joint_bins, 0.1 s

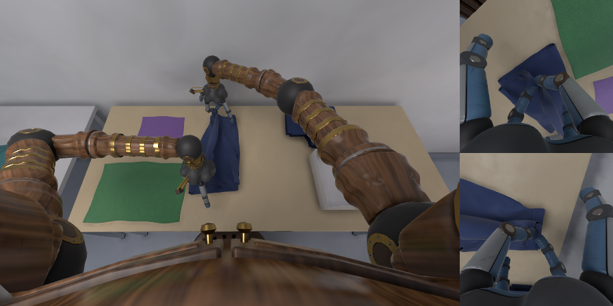R joints 1 68 -89 46 74 -74 89, 808 56 893, 1 1 -100, 74 -68 0, 0, tips 0 -11 173, 115 0 177, 1 9 172, -116 0 177. L joints 50 66 -121 135 52 -87 16, 383 114 925, 0 0 -100, -24 97 0, 0, tips 0 8 176, 115 0 177, 0 -10 176, -116 0 177. Torso joints 480. Base. Camera 103 1 1705, 46 -2 -89, -3 -100 0

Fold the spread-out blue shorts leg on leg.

124 127 129 122 128 130 125 0 128 128 128 128 128 128 128 128 128 128 128 128 129 127 124 125 125 130 128 0 128 128 128 128 128 128 128 128 128 128 128 128 128 128 128 128
